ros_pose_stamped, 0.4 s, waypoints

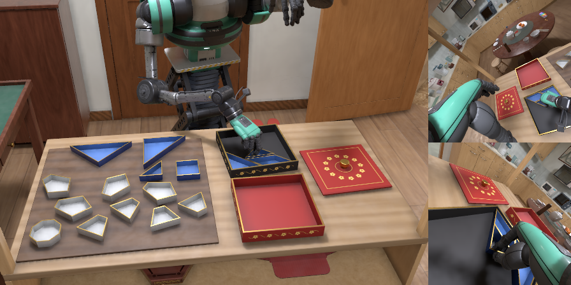R 538 -18 32, 10 8 -99, 90 42 12, 0, tips 14 39 125, 23 50 126, 6 54 125, -10 43 56, -22 42 51. L 459 87 474, 0 0 -100, -100 0 0, 96, tips 15 12 123, 21 -106 124, 4 -106 125, -13 -107 122, -28 -104 102. Base. Camera 1646 -592 965, -76 29 -59, 36 93 0
right_pose: {position: {x: 0.5380, y: -0.0183, z: 0.0318}, orientation: {x: 0.537, y: 0.841, z: 0.060, w: 0.022}}
right_gripper: {position: 0.0000}
right_thumb: {thumb_x: 0.0144, thumb_y: 0.0395, thumb_z: 0.1247}
right_index: {index_x: 0.0232, index_y: 0.0503, index_z: 0.1256}
right_middle: {middle_x: 0.0063, middle_y: 0.0541, middle_z: 0.1249}
right_ring: {ring_x: -0.0100, ring_y: 0.0433, ring_z: 0.0558}
right_little: {little_x: -0.0218, little_y: 0.0416, little_z: 0.0509}
left_pose: {position: {x: 0.4595, y: 0.0866, z: 0.4741}, orientation: {x: -0.707, y: 0.707, z: 0.001, w: 0.001}}
left_gripper: {position: 0.0960}
left_thumb: {thumb_x: 0.0151, thumb_y: 0.0120, thumb_z: 0.1231}
left_index: {index_x: 0.0211, index_y: -0.1057, index_z: 0.1242}
left_middle: {middle_x: 0.0040, middle_y: -0.1062, middle_z: 0.1253}
left_ring: {ring_x: -0.0125, ring_y: -0.1069, ring_z: 0.1215}
left_little: {little_x: -0.0281, little_y: -0.1044, little_z: 0.1022}
base: {forward: 0.0000, left: 0.0000, turn_left: 0.000}

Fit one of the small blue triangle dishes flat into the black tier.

right_pose: {position: {x: 0.5392, y: -0.0186, z: 0.0294}, orientation: {x: 0.537, y: 0.841, z: 0.061, w: 0.022}}
right_thumb: {thumb_x: 0.0209, thumb_y: 0.0623, thumb_z: 0.1156}
right_index: {index_x: 0.0223, index_y: 0.0451, index_z: 0.1225}
right_middle: {middle_x: 0.0055, middle_y: 0.0459, middle_z: 0.1207}
right_ring: {ring_x: -0.0101, ring_y: 0.0436, ring_z: 0.0556}
right_little: {little_x: -0.0214, little_y: 0.0416, little_z: 0.0509}
left_pose: {position: {x: 0.4594, y: 0.0865, z: 0.4741}, orientation: {x: -0.707, y: 0.707, z: 0.001, w: 0.001}}
base: {forward: 0.0002, left: 0.0001, turn_left: 0.000}
